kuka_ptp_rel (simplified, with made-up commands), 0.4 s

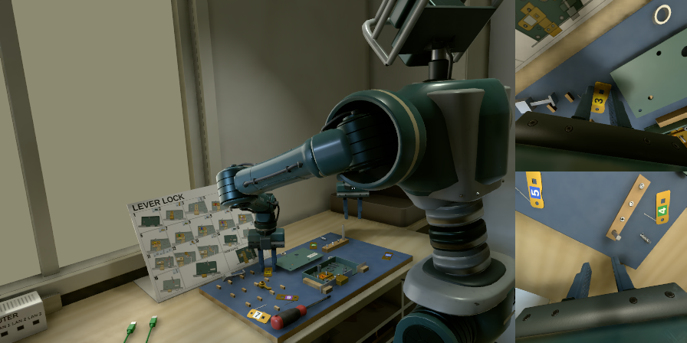R joints 49 50 -60 96 -115 89 88, 459 -279 111, 0 0 -100, 75 66 0, 35. L joints 70 20 -101 72 -104 67 12, 500 100 30, 1 0 -100, -70 -71 0, 26. Torso joints 486. Base. Camera -350 806 550, 76 -62 -19, -64 -77 -7

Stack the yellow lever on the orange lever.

R: PTP_REL {A1 -0.08, A2 0.09, A3 0.01, A4 0.10, A5 -0.02, A6 -0.09, A7 0.02}
L: PTP_REL {A1 3.42, A2 1.58, A3 -0.88, A4 5.46, A5 1.45, A6 1.81, A7 1.15}
L: GRIP(17.3)
